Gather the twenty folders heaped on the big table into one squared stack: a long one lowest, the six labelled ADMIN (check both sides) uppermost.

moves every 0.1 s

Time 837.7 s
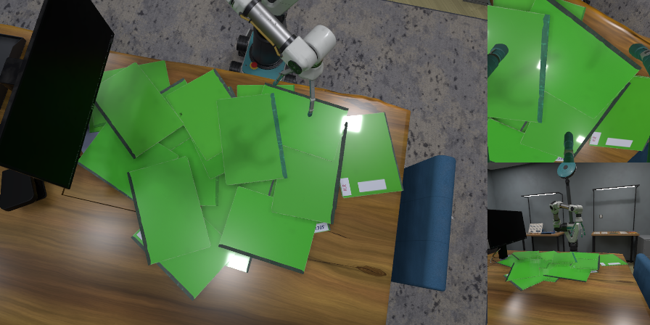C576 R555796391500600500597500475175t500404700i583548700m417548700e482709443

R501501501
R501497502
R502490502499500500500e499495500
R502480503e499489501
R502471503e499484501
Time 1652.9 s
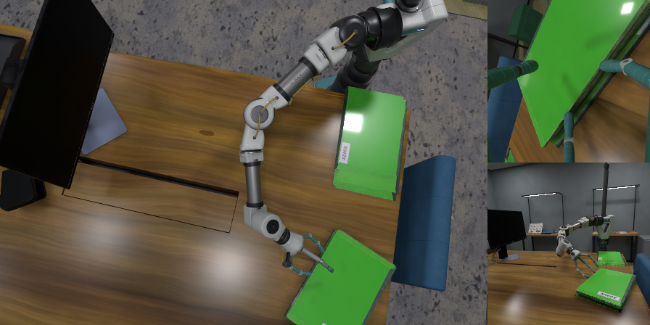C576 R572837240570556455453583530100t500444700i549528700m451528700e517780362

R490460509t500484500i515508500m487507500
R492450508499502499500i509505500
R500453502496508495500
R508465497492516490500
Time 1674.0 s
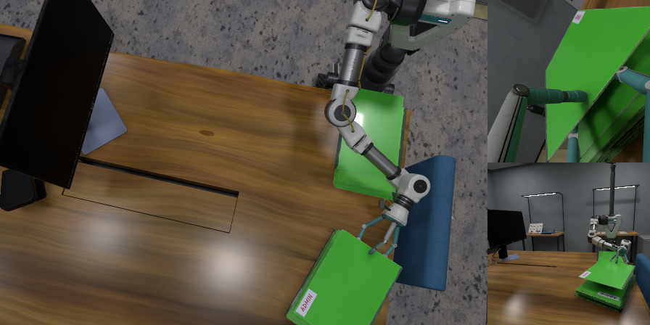C576 R613823247447521418511598518062t500522684i534529699m466530700e590801373

hold
hold
hold
R498508499500500500500
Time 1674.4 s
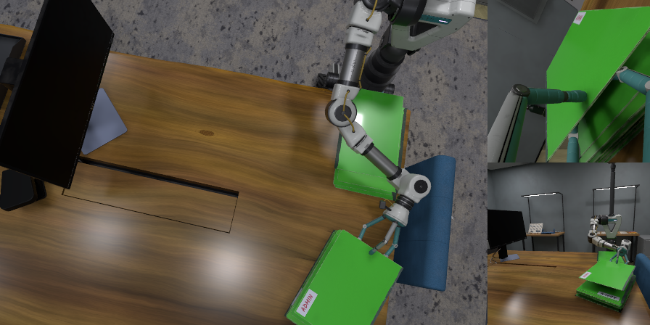C576 R613823247447521418511598518062t500522684i534529699m466529700e590801373

R495516497501500499500
R494523496502500498500
R494524497502499498500
R496522498
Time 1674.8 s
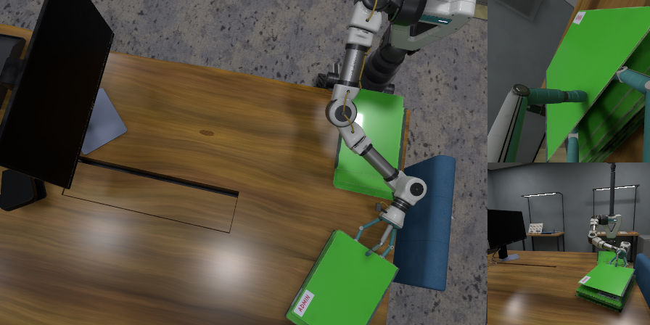C576 R612829246447523418513597520062t500522684i534529699m466530700e591803373

R498518500
R500512500
hold
hold
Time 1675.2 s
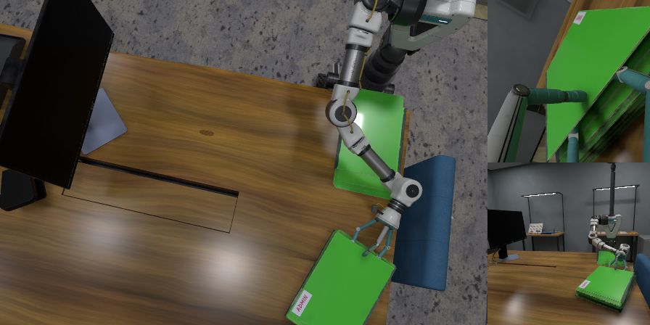C576 R611834246448524418513597520062t500522684i534529699m466530700e591804374

hold
hold
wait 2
R501499502
hold
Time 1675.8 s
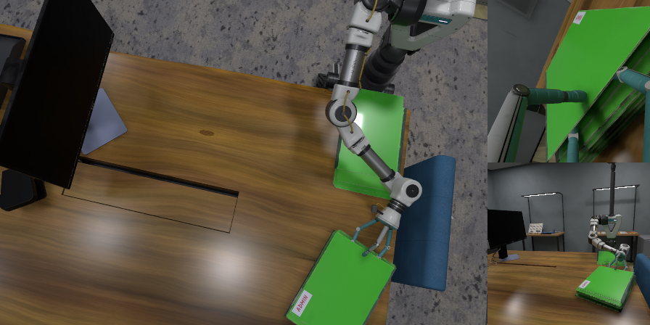C576 R611834246448524418513597520062t500522684i534529699m466530700e591804374

hold
hold
Rt500485509i505503500m495503500
Rt500481510i509505500m491505500
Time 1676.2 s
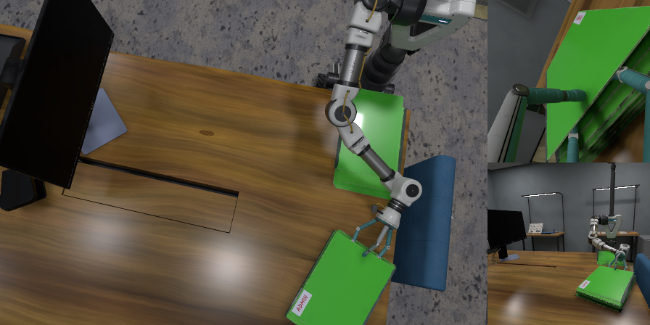C576 R611834246448524418513597520061t500516688i536530699m464530700e591805374

Rt500480510i512507500m488507500
R501500501500500500500t500484507i504503500m496503500
Rt500497502i498498500m503498500
Rt500503500i491495500m509494500
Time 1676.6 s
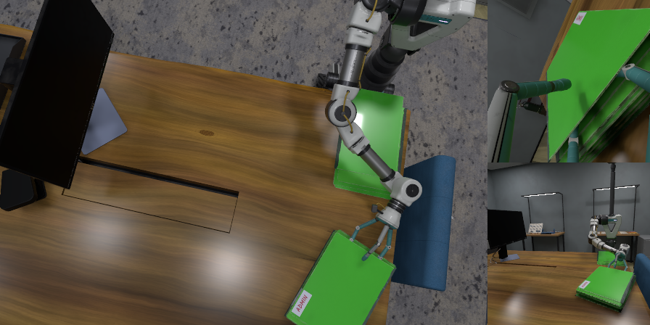C576 R611834246448524418513597520060t500499696i542534699m458534700e591805374

Rt500506498i491494500m509494500
Rt500504498i496498500m508495499
Ri501500500
Rm500499500
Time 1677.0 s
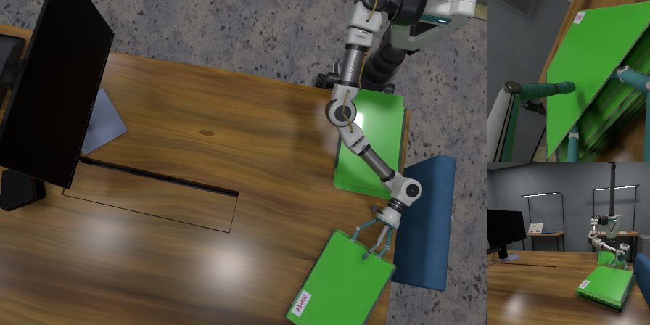C576 R611834246448524418513597520051t500504694i537531699m467529699e591805374

Ri502501500m495502500
Rm490504501
Rm487505501
Rm491504501
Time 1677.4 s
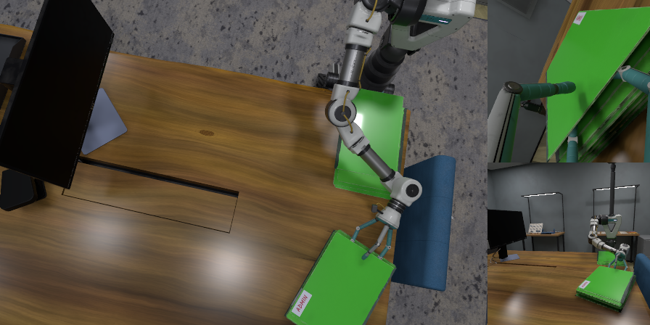C576 R611834246448524418513597520060t500504694i538532699m455534700e591805374

Ri501500500m501500500
R501500500501500500500t500484504i488486500m518482499
R500499500506500496500t500461506i491487500m513484499
R500497499513500492500t500456505i497489500m503491500
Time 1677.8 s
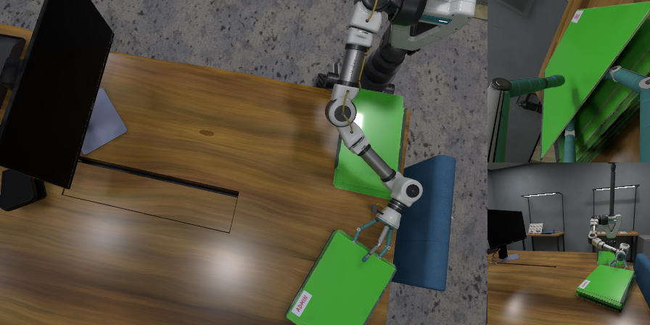C576 R611834246449528419515596524052t500477699i530521700m467520700e591804374

R499495498520500488500t500464502i511501500m490503500
R500494499523500486500t500478500i516506500m485507500
R504494504520500488500i516507499m490505499
R510495512514500491500i511506499m496503499
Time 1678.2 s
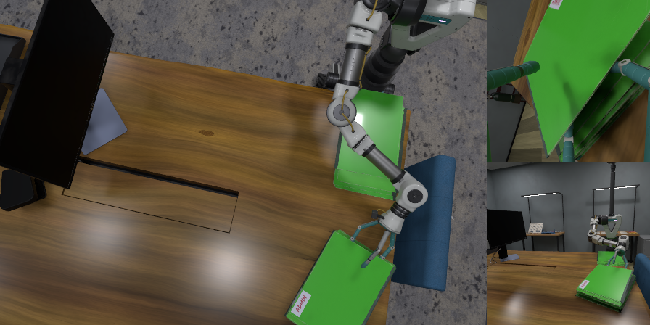C576 R611834246455553429528585545094t500448700i547526699m453527699e590799372

R513494518510500494500
R514490521508500495500i499500500m501500500
R514478521507500496500
R513464519506500496500i496498501m500499501
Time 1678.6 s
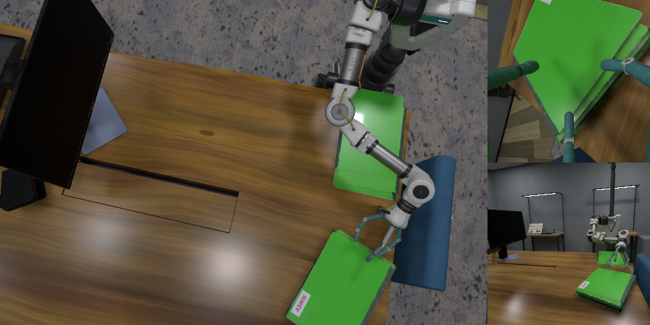C576 R616830253458562434533578553095t500447700i548528699m454527699e589797371

R511460516505500497500
R508464512505500497500
R506477508
R504488504
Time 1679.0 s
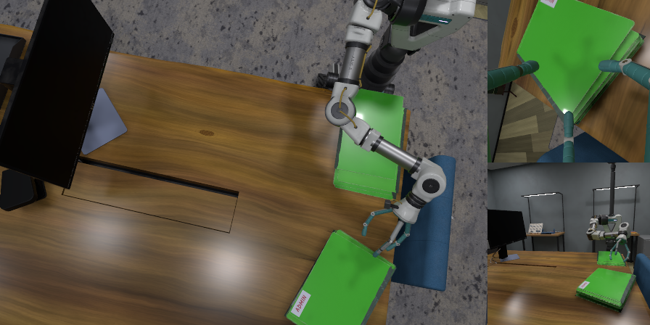C576 R618819257460567437535574557093t500447700i546526700m454527700e588793369

R502496502
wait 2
R501500501
R496501501
R483504501500499500500e484497504
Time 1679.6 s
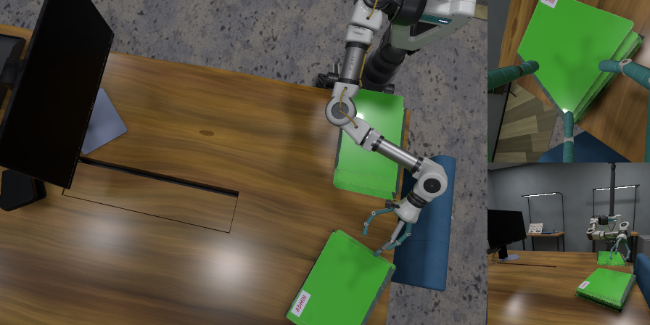C576 R618819257460567437536574557093t500447700i546526700m454527700e588792369

R465507501e471499509
R447510501501498499500
R437513501502497499500
R430514501502496499500
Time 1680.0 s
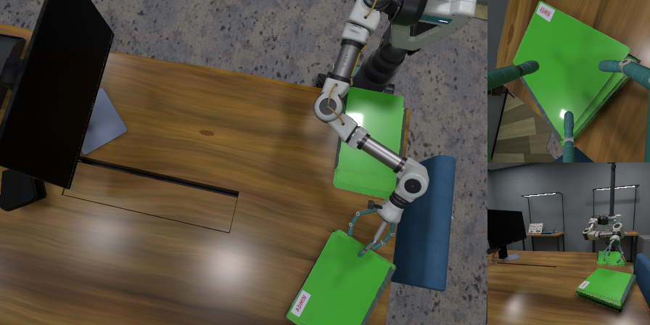C576 R603821257462568437535573558093t500447700i546526700m454527700e576793374

R429514501502496499500
R428514501501496499500
R429513501501496499500
R429513501501496499500
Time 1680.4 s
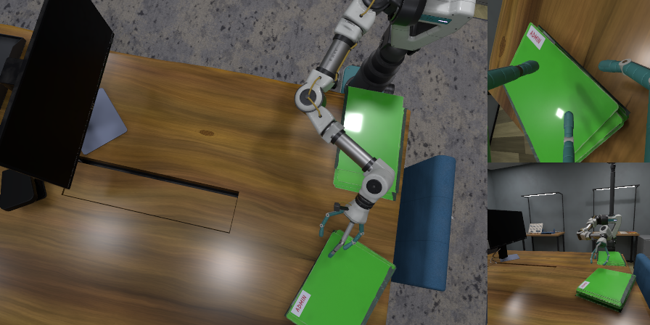C576 R579826257466570437533572561093t500447700i546526700m454527700e561793382

R437516501501496499500
R454521501
R474524500
R492523498
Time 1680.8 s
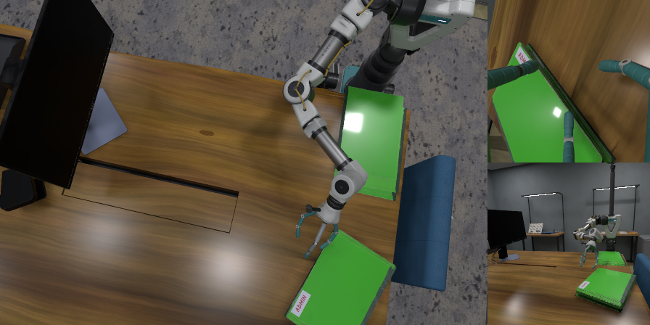C576 R561833257469571436532571563093t500447700i546526700m454527700e553794388

R503518496
R508511495
R509505495
R508501496
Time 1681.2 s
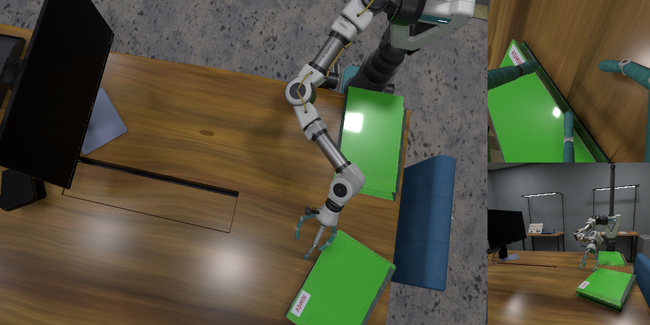C576 R562838255469571436532571563093t500447700i546526700m454527700e555796387

R507500497
R507500497
R507500498
Rm500500499
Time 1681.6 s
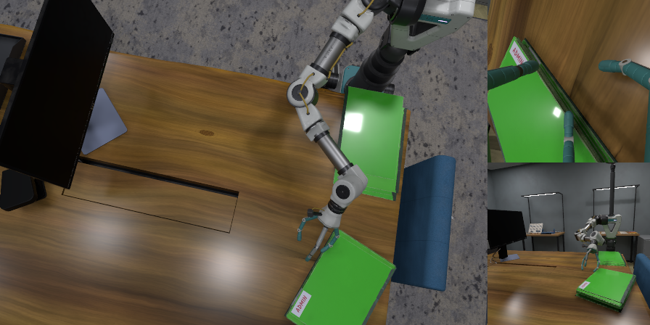C576 R564838254469571436532571563093t500447700i546526700m454527700e557796386

hold
hold
R497495503t500498500i501501500m498501500
R493489505501499501500t500493500i506504500m493504501
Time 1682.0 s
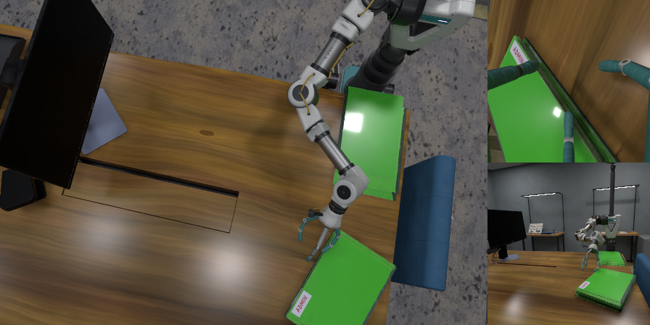C576 R565837254469571436531571563093t500447700i546527700m454527699e557796386

R492482505t500487500i511506500m489506501
R495479504t500486500i513507500m488507500
R498475503500500500500
R501474504
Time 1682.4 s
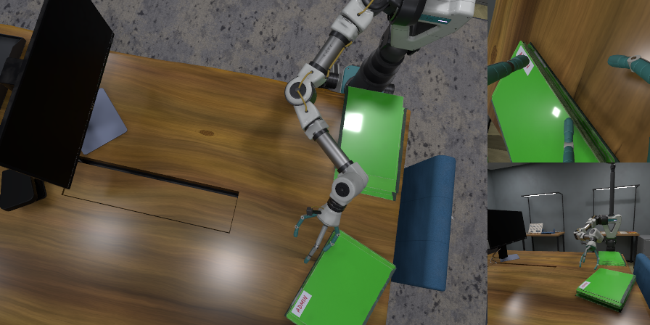C576 R562831255469571437530571564123t500432700i559534700m441534700e554793387

R517477507503498499500
R536483509506495497500
R555487512509492496500
R565489514510490496500
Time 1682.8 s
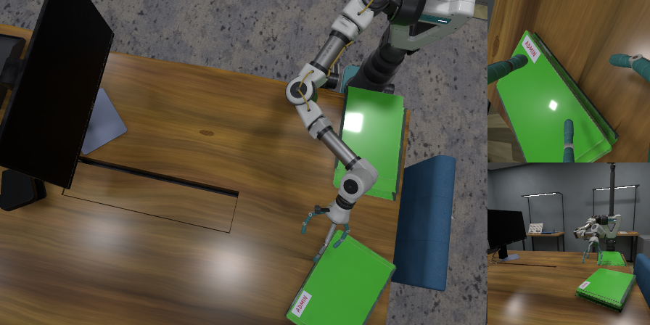C576 R571825258474575439529566569125t500431700i560534700m440534700e555789384

R570491516511489496500
R571492516512489496500
R569492515512490496500
R565493514511490497500
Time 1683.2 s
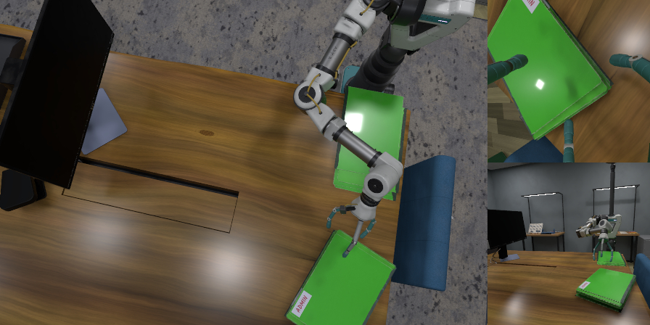C576 R595822263484583447523555580125t500431700i560534700m440534700e562787378

R553494512509492498500
R540496509507494498500
R524498506
hold
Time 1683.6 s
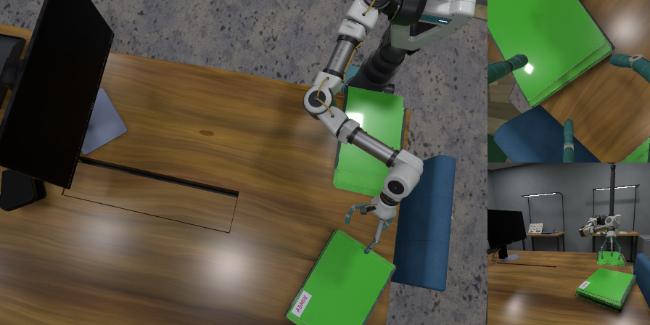C576 R611821267490588453518548586125t500431700i560534700m440534700e569784374

hold
hold
hold
B497500500
B488500500
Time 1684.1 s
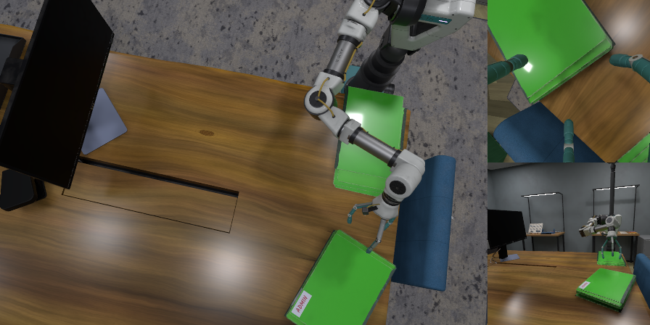C576 R612821267491588454518547587125t500431700i560534700m440534700e569784374

B475500500
B463500501
B452500501
B444500501
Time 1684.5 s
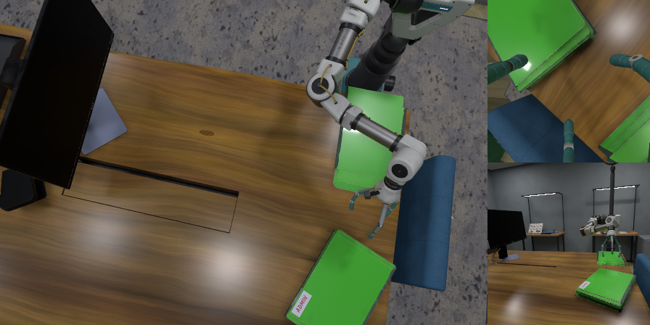C576 R614821282491588454518547586125t500431700i560534700m440534700e572784389

B439500502
B438502502
B440501501
R501498502 B444500500
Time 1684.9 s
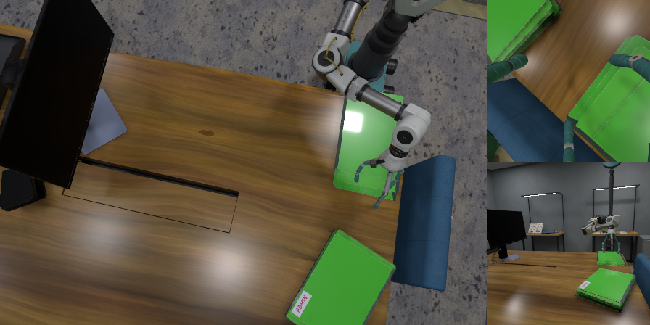C576 R622821308491588454517547587125t500431700i560534700m440534700e579784414

B451498500
B460498500
B472499500
B484500500
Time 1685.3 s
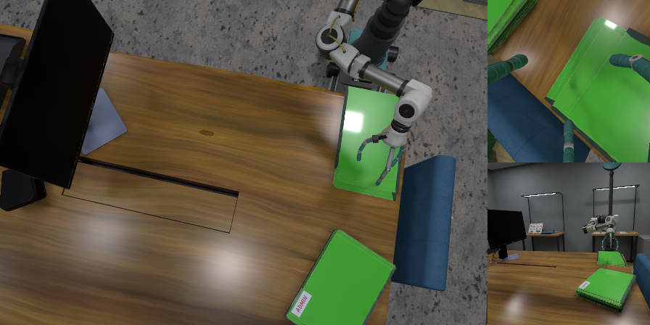C576 R625820327491588454517547586125t500431700i560534700m440534700e582784432

hold
hold
hold
hold
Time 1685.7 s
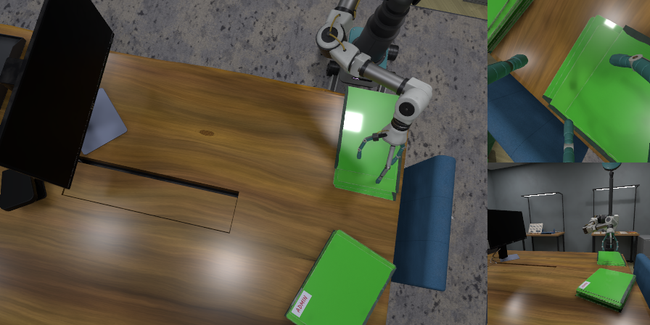C576 R625821327491588454517547587125t500431700i560534700m440534700e582784434

hold
hold
hold
R499513494
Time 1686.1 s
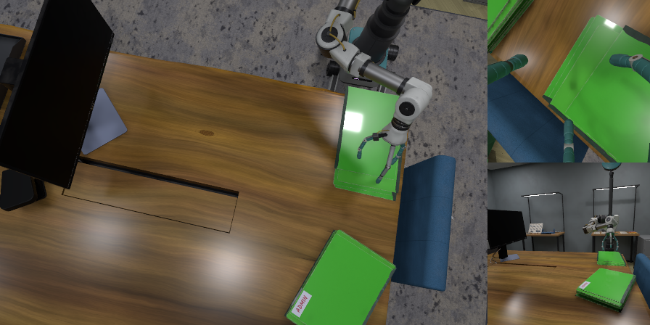C576 R625821327491588454517547587125t500431700i560534700m440534700e582784433

R497526486
R494541478
R493548474
R494547477
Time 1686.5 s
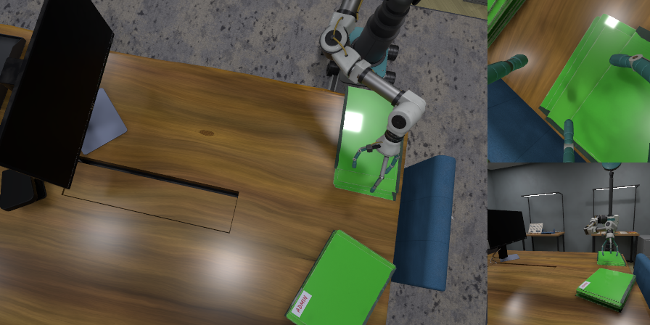C576 R623834320491588454517547587125t500431700i560534700m440534700e586787433

R496542483
R498532490
R499524496
R500515500
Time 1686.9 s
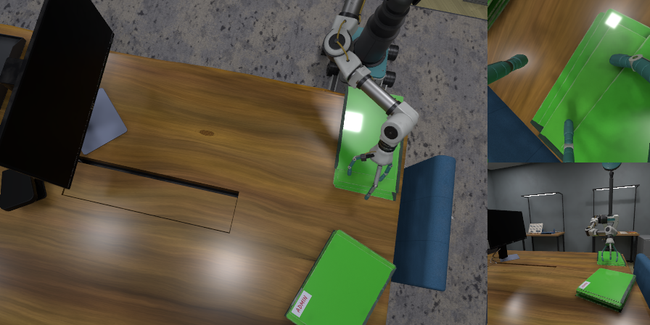C576 R622845316491588454517547587125t500431700i560534700m440534700e590791432

R501507502
R502502507
R504501513500501500500
R505501521
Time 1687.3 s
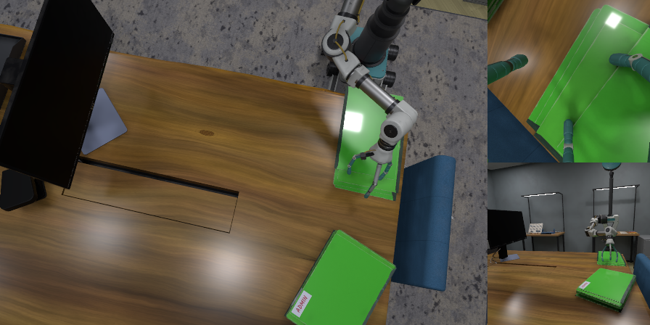C576 R622846319491588454517547587125t500431700i560533700m440534700e589792433

R506501527i500502500
R506500528m499502500
R506497526i500503499
R505486520
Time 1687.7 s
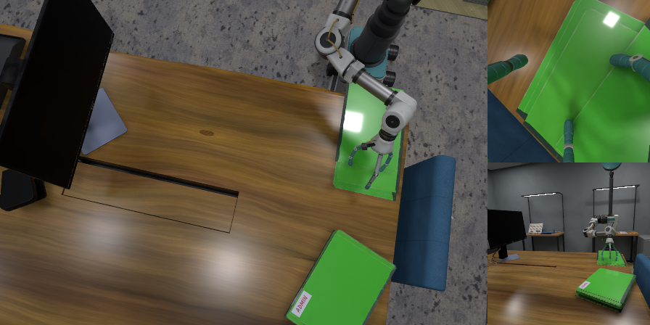C576 R624845327491588454518547586126t500431700i560535699m440535700e583795437

R505476518498500500500i500501500
R507477532491500502500i500499500m500499500
R511486552483500504500m500499500
R514498571476500506500i500499500
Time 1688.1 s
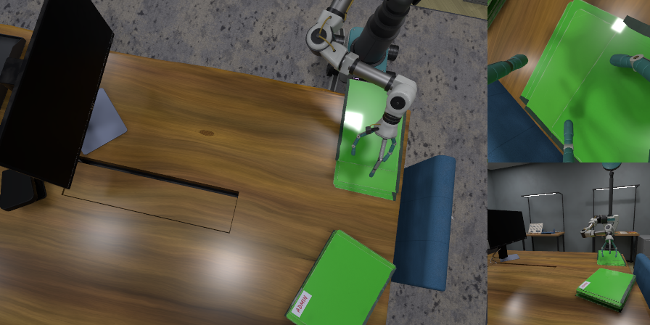C576 R626838338488582443516558580126t500431700i560535699m439535700e576798443

R517503581472500506500
R519506584470500506500
R519507581471499505500
R516506569475499505500
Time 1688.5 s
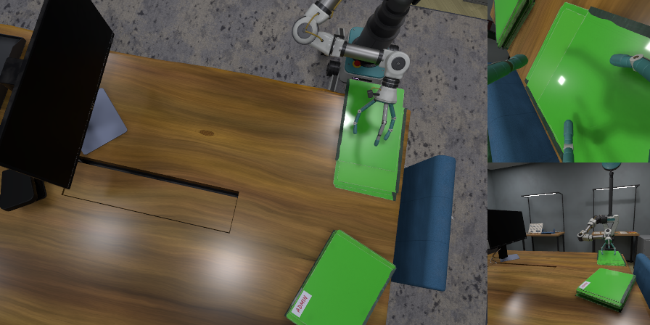C576 R631838364484557420511582556126t500431700i560535699m439535700e565811461

R513505553481500504500
R509503533488500502500
hold
hold
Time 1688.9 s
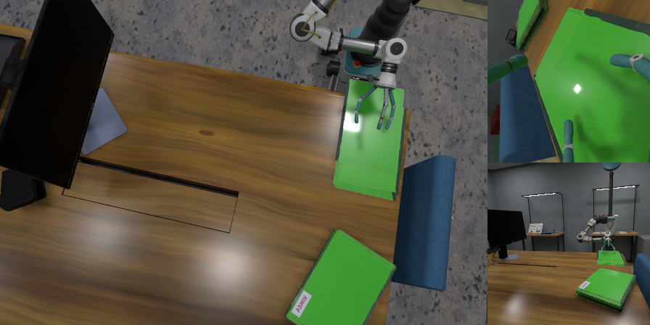C576 R633838374483546413509589545126t500431700i560535699m439535700e563818470

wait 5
R501501500
hold
hold
hold
B498500500
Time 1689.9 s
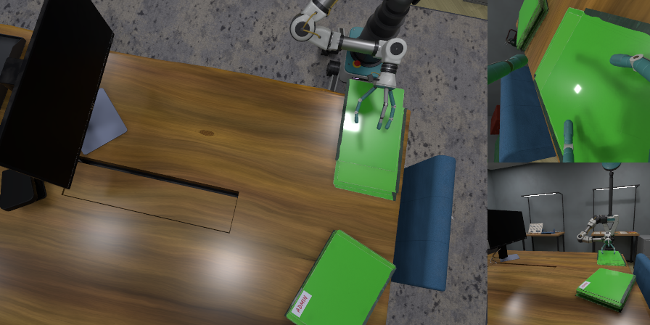C576 R633838374483546413509589545126t500431700i560535699m439535700e563818470

B489500500
B476500500
B463500500
B453500500
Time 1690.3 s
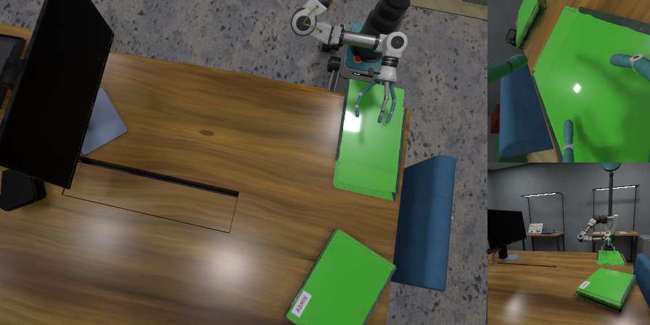C576 R635838383483546413509589545126t500431700i560535699m439535700e565818480

B445500500
B440500500
B438500500
B440500499
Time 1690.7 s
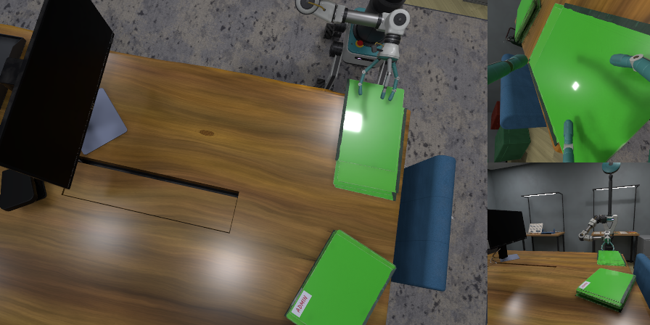C576 R640838409483545413509589545126t500431700i560535699m439535700e570818505

B444501499
B451501500
B461500500
B473500500
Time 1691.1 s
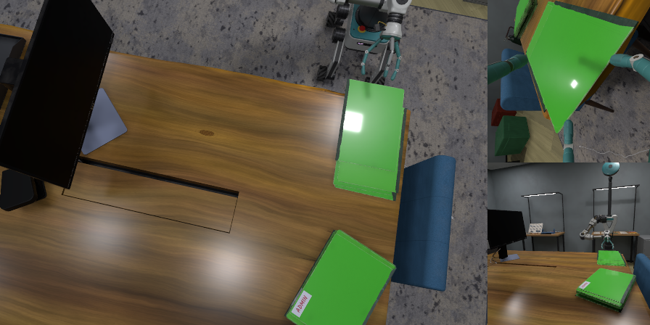C576 R645838430482545413509589544126t500431700i560535699m439535700e575818526

B485500500
hold
hold
hold
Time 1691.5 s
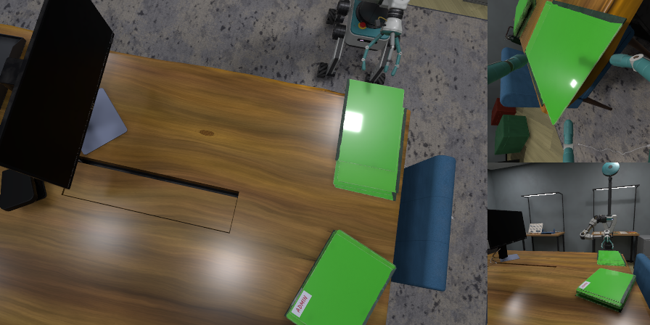C576 R645839434482546413509589545126t500431700i560535699m439535700e576818530

hold
hold
hold
R501512499496500501500t500501500i497498500m502499500
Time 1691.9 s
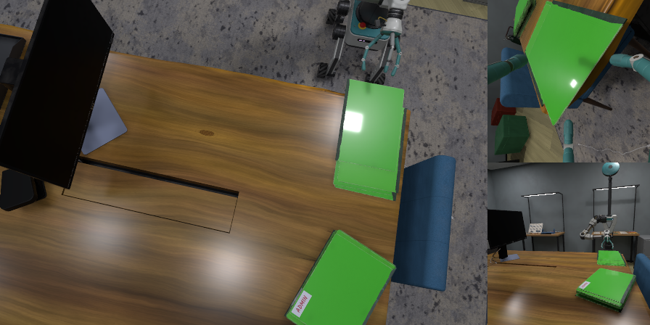C576 R645838434482546413509589545126t500431700i560535699m439535700e576818530

R501524497492500502500t500507500i492496500m507496500
R501535496488500503500t500511500i489494500m511494500
R501537494487500503500t500511500i489494500m511494500
R500531489490500502500t500511499i489494500m511494500
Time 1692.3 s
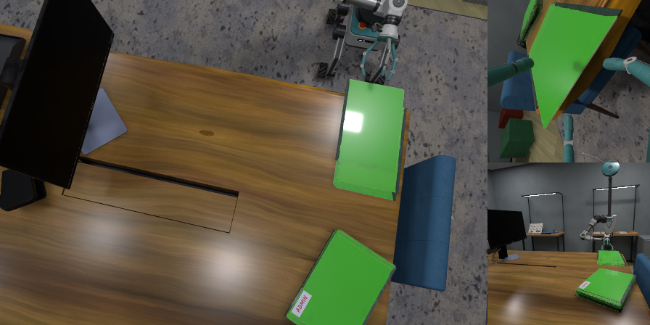C576 R645847432481535408507594534104t500441700i550529699m449529699e577822534

R498521484493500502500t500511499i489494500m511494500
R497511480t500512500i489494500m510494500
R496505479t500512500i491494500m510494500
R496501478t500505500i495497500m506497500
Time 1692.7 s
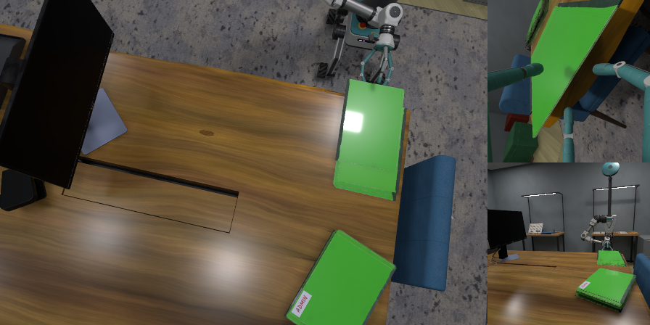C576 R644852426480529406506596529074t500456699i537522699m462522700e579823533

R497499478t500516497i481489496m520489496
R497497481t500503500i499499500m502499500
R498494486t500512499i487492498m513492498
R498491492t500495502i509505502m492505502e496491493
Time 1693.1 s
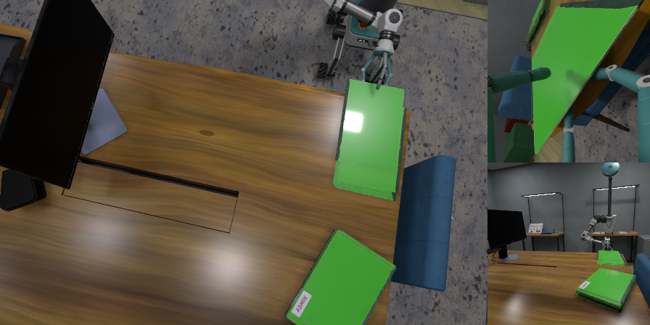C576 R643851419480529406506596529053t500465699i528516698m472516699e579822530

R500490497t500496501
hold
R501496500i505503501
hold
